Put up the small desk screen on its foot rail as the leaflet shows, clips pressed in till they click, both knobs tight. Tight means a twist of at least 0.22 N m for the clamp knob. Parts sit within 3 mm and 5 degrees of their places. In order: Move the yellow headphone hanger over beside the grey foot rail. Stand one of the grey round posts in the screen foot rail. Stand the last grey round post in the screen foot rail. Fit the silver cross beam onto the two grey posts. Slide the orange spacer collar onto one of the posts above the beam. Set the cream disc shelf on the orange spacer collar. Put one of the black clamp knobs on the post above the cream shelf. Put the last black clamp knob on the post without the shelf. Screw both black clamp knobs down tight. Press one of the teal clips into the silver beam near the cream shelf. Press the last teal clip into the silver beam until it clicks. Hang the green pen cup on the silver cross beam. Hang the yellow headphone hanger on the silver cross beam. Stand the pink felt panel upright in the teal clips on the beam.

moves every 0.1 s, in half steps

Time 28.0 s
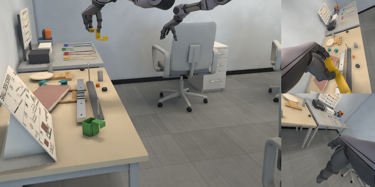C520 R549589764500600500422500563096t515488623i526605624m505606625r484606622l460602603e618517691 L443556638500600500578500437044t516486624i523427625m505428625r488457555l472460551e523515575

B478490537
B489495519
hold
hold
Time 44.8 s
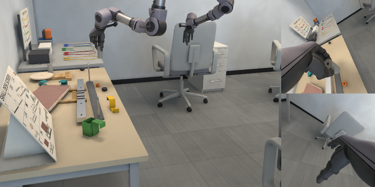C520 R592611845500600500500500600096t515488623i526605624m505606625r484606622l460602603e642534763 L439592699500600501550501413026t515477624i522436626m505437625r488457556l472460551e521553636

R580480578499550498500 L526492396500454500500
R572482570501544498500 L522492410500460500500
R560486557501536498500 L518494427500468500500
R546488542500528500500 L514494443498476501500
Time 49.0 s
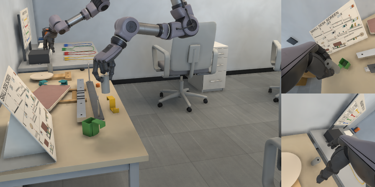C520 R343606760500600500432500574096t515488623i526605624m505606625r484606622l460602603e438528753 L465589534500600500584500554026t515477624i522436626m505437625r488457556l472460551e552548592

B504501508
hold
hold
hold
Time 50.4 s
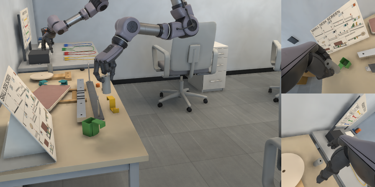C520 R342606758500600500432500573096t515488623i526605624m505606625r489540571l473537566e436528751 L466589533500600500584500554026t515477624i522436626m505437625r488457556l472460551e552548592

Rr500499494l499501489
Rt500501500i500499500m500499500r500500496l500500495
R499506504500496500500t500504501i500496501m500495500 Lt502479495i499514495
R496512509500488500500t500507501i499493501m500492500
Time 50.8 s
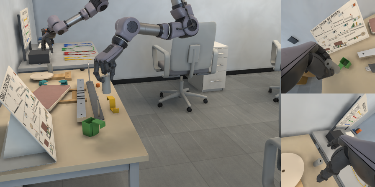C520 R342606758500600500431500572096t515489623i526604625m505605625r489540566l473537560e436528751 L466589533500600500584500554026t515477624i522436626m505437625r488457556l472460551e552548592

R494524518500478500500t500509501i499491501m500490500
R492538525500470500500t500511500i499490500m500490500
R491558529500466500500t500511500i499490500m500490500
R491570527500468500500t500511500i499490500m500489500
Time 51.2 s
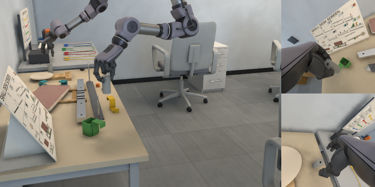C520 R340616764500600500416500555071t515504624i524589626m505590625r489540566l473537559e435530748 L466589533500600500584500554026t514477625i522436625m505437625r488457556l472460551e552548592

R495576520500476500500t500507500i499490500m500489500
R497570511501488502500t500506500i500496500m500495500
R499556502501496502500t500505500i500497500m500496500
R499542498t500502500m500499500
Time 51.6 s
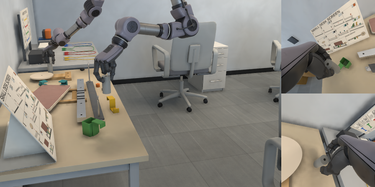C520 R340629766500600500412500548056t515512624i524582626m505582625r489540566l473537559e427536735 L466589533500600500584500554026t514477625i522436625m505437625r488457556l472460551e552548592

R500528500t500512499i499493499m500493499r500501498l500501499
R500520500t500501500i500499500m500499500r500501500l500501500
R500512500 Lt504478494
R500506500i500502500r500500501l500500501
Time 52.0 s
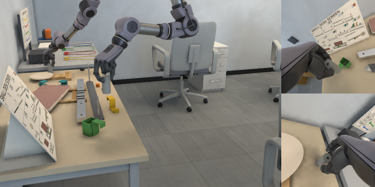C520 R340633766500600500412500548051t515514624i524580626m505580625r489541566l473538559e420536727 L466589533500600500584500554026t515477625i522436625m505437625r488457556l472460551e552548592

R501504502
hold
R498500499
hold
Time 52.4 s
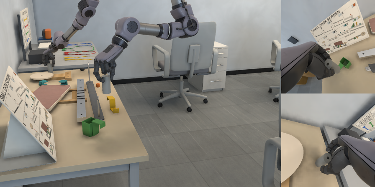C520 R340634766500600500412500548053t515513624i524580625m505580625r489540566l473538560e419536726 L466589533500600500584500554026t515477625i522436625m505437625r488457556l472460551e552548592

hold
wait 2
R501504502500498500500t500503500i500497500m500497500
R502506501t500506500i500495500m500495500
Rm500495500
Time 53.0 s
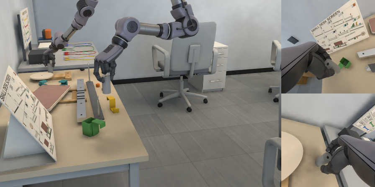C520 R340634766500600500412500547047t515515624i523578625m505578625r489540566l473538560e417535724 L465589533500600500584500554026t515477625i522436625m505437625r488457556l472460551e552548592

Rt500505500i500495500m500495500
Rt500504500i500495500m500495500 Lt502478494
Rt500504500i500495500m500495500
Rt500504500i500495500m500495500
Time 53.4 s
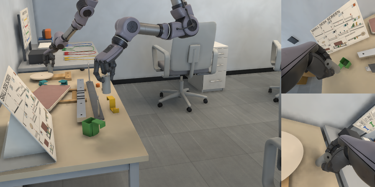C520 R340634766500600500412500547036t515521624i523571625m505571625r489540566l473538560e417535724 L466589533500600500584500554026t515477625i522436625m505437625r488457556l472460551e552548592

Rt500504500i500495500m500495500
Rt500499500i500495500m500495500
Ri500495500m500495500
Ri500501500m500495500
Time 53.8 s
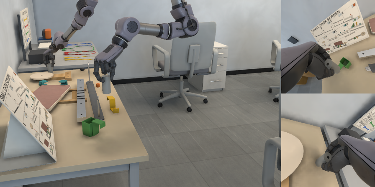C520 R340634766500600500412500547030t515521625i522567626m505565625r489540566l473538560e417535724 L466589533500600500584500554026t515477625i522436625m505437625r488457556l472460551e552548592

Rm500495500
R500500500t500502500i500499500m500499500
R499492502t500509498i499494499m500497498r500500499l500500499
R498478501t501515497i499491498m500495497r500500497l500500497 L498500501
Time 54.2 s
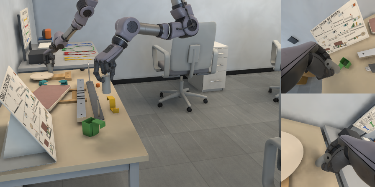C520 R340634766500600500412500547029t515521624i522566625m505563626r489540566l473538559e418536725 L465589533500600500584500554026t515477625i522436625m505437625r488457556l472460551e552548592

R501454502t501517497i499492498m500493497 L496500501
R501434502t501517496i499491497m500492496r500500497l500500498 L494500502
R498410501t501519495i499490497m500491496r500500497l500500498 L490500501
R497392497t502520495l500500498 L488500501
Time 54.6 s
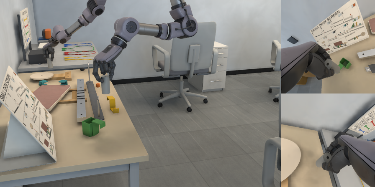C520 R340621766500600501412500547026t515523624i522565625m505563625r489541562l473538556e432533744 L464590533500600500584500554026t515477625i522436625m505437625r488457556l472460551e551549593

R500388492r500500497l500500498 L486500502
R504394482498496499500i499490497l500500498 L486502502
R509412463498490499500r500501497l500501498 L486502502
R512434445499484498500 L482502503
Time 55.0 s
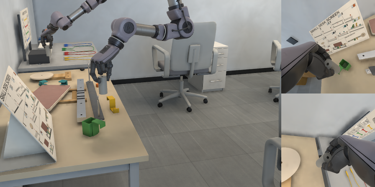C520 R341599763500600500410499545026t515523624i522565625m505563625r488541559l473538554e436515763 L462590534500600500584500554026t515477625i522436625m505437625r488457556l472460551e547550594

R520460418499478498500r500501498l500501498 L479502499
R524478401498474499500 L477502500
R528490387498470499500 L478502502
R531496382498468501500r500501499l500501499 L476502502
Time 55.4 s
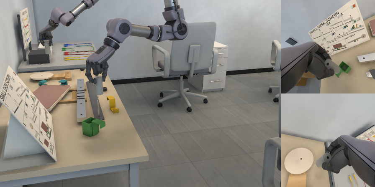C520 R346594743500600500404500528026t515523624i522565625m505563625r488542557l472539552e438510766 L457591534500600500584500554026t515477625i522436625m505437625r488457556l472460551e540552597

R529498383498468501500 L476502502
R530500378499468498500 L475502500
R529500381499468498500 L476504502
R529498383498468501500 L476502502
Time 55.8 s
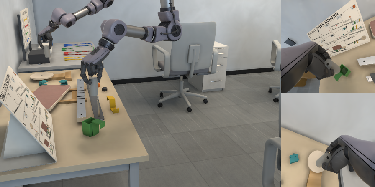C520 R352594718501600501400501505026t515523624i522565625m505563625r488543556l472540551e445525757 L452592534500600500584500554026t515477625i522436625m505437625r488457556l472460551e534553599

R529498381498468501500 L476502502
R529498383500470500500 L478502502
R531498380500468500500 L479502499
R531500380499468498500 L482504501
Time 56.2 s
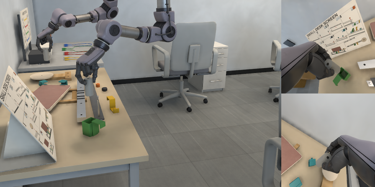C520 R358593693500600501402500482026t515523624i522565625m505563625r488543556l472540551e453541739 L447592535500600500584500554026t515477625i522436625m505437625r488457556l472460551e528554600

R531500380499468498500 L482502501
R531498380498468501500 L484500502
R530498385498470501500 L488500501
R529498391500472500500 L490502501
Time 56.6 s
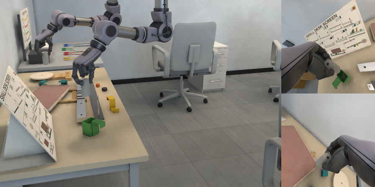C520 R365593668500600500408500460026t515523624i522565625m505563625r488543556l472540551e459552714 L444593535500600500584500554026t515477625i522436625m505437625r488457556l472460551e524554601

R525498405500474500500 L490500501
R518498425499480498500 L494500500
R513500449499486498500 L497500503
R508500469498492501500 L496500501
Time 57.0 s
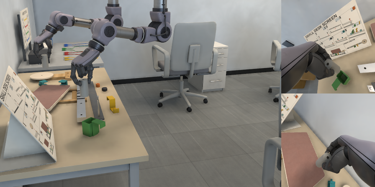C520 R368593652500600500415501448026t515523624i522565625m505563625r488543556l472540551e462554697 L443593535500600500584500554026t515477625i522436625m505437625r488457556l472460551e523554601

R505500486498496501500
hold
hold
B499500499
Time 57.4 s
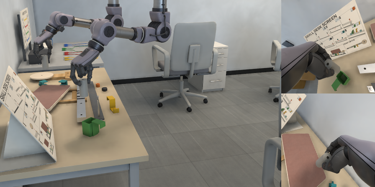C520 R369593649500600500416500445026t515523624i522565625m505563625r488543556l472540551e462554695 L442593535500600500584500554026t515477625i522436625m505437625r488457556l472460551e522554601

B492501492
R500498500 B479504478
B465508463
L507502502 B453510451
